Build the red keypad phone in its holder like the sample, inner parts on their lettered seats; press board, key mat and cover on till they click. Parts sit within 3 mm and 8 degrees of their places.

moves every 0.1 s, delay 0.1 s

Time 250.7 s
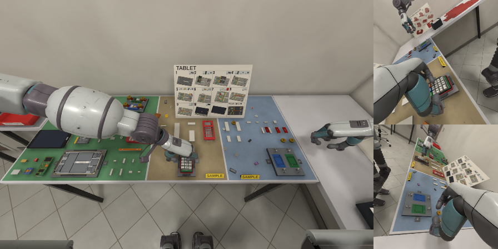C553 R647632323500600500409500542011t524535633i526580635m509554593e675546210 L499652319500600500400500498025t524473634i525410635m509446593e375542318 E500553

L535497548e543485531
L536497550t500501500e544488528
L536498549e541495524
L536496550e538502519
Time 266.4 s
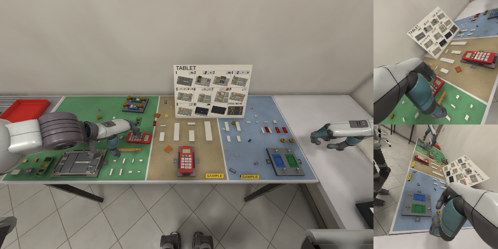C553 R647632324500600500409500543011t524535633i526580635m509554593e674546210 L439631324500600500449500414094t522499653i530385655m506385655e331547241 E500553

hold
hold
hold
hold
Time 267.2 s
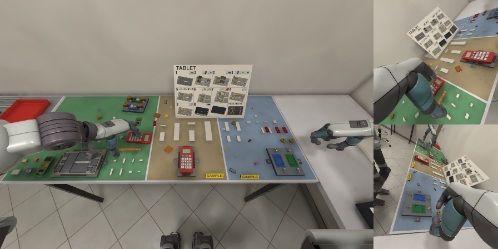C553 R647632324500600500409500542011t524535633i526580635m509554593e674546210 L438631324500600500448500415094t522499653i530385655m506385655e331547241 E500553

hold
hold
hold
hold
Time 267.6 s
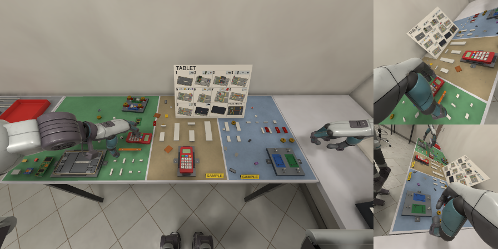C553 R647632324500600500409500542011t524535633i526580635m509554593e674546210 L438631324500600500448500415094t522499653i530385655m506385655e331547241 E500553

done
